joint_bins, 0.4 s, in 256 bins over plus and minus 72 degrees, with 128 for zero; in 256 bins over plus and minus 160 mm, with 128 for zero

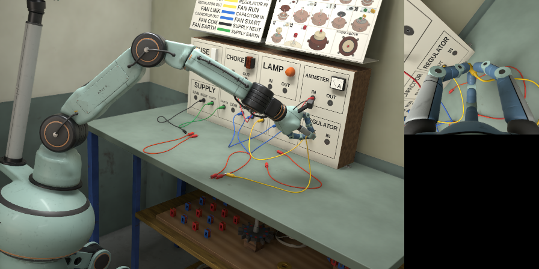R joints 52 30 77 80 34 70, 558 -512 154, 81 -27 -52, -58 -21 -78, 8, tips 0 -12 145, 10 6 145, -10 6 145. Torso joints 101. Base. Camera -693 -1259 630, 67 66 -34, 72 -69 7

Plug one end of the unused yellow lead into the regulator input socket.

121 138 120 131 125 124 7 128 128 128 128 128 128 128 128 128 128 128 128 128
